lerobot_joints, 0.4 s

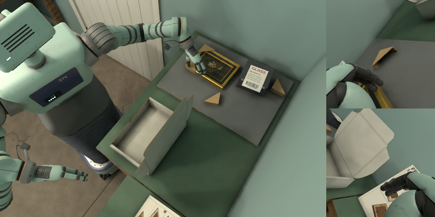R joints 51 41 -1 137 102 -115 58, 443 -129 176, 24 25 -94, 66 67 34, 81, tips 13 -10 103, 18 89 104, 3 90 105. L joints -11 44 55 126 99 -102 29, 338 508 50, 13 0 -99, -99 -4 -13, 66, tips 11 -1 105, 18 -79 106, 3 -80 105. Torso joints 177. Base. Camera 752 43 925, -37 24 -90, 63 77 -5
{"right_j1.pos": 51.3, "right_j2.pos": 40.8, "right_j3.pos": -0.7, "right_j4.pos": 137.2, "right_j5.pos": 102.2, "right_j6.pos": -114.9, "right_j7.pos": 58.4, "right_grip.pos": 100, "right_thumb_x.pos": 12.7, "right_thumb_y.pos": -10.4, "right_thumb_z.pos": 103.3, "right_index_x.pos": 17.8, "right_index_y.pos": 89.0, "right_index_z.pos": 104.3, "right_middle_x.pos": 3.4, "right_middle_y.pos": 89.7, "right_middle_z.pos": 105.3, "left_j1.pos": -11.4, "left_j2.pos": 44.4, "left_j3.pos": 54.7, "left_j4.pos": 126.1, "left_j5.pos": 99.3, "left_j6.pos": -102.4, "left_j7.pos": 28.5, "left_grip.pos": 82, "left_thumb_x.pos": 11.1, "left_thumb_y.pos": -0.6, "left_thumb_z.pos": 105.0, "left_index_x.pos": 18.1, "left_index_y.pos": -79.2, "left_index_z.pos": 105.6, "left_middle_x.pos": 3.1, "left_middle_y.pos": -80.2, "left_middle_z.pos": 105.3, "t1.pos": 176.9, "forward.pos": 0.0, "left.pos": 0.0, "turn_left.pos": 0.0}

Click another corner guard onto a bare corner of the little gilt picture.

{"right_j1.pos": 51.6, "right_j2.pos": 41.3, "right_j3.pos": -0.3, "right_j4.pos": 137.5, "right_j5.pos": 102.8, "right_j6.pos": -114.9, "right_j7.pos": 58.8, "right_grip.pos": 100, "right_thumb_x.pos": 12.6, "right_thumb_y.pos": -10.3, "right_thumb_z.pos": 103.3, "right_index_x.pos": 17.8, "right_index_y.pos": 89.0, "right_index_z.pos": 104.3, "right_middle_x.pos": 3.4, "right_middle_y.pos": 89.6, "right_middle_z.pos": 105.3, "left_j1.pos": -11.3, "left_j2.pos": 47.0, "left_j3.pos": 56.8, "left_j4.pos": 124.6, "left_j5.pos": 97.2, "left_j6.pos": -103.1, "left_j7.pos": 35.1, "left_grip.pos": 99, "left_thumb_x.pos": 15.4, "left_thumb_y.pos": 8.6, "left_thumb_z.pos": 104.2, "left_index_x.pos": 18.1, "left_index_y.pos": -83.2, "left_index_z.pos": 105.6, "left_middle_x.pos": 3.1, "left_middle_y.pos": -83.2, "left_middle_z.pos": 105.3, "t1.pos": 175.7, "forward.pos": 0.0, "left.pos": 0.0, "turn_left.pos": 0.0}
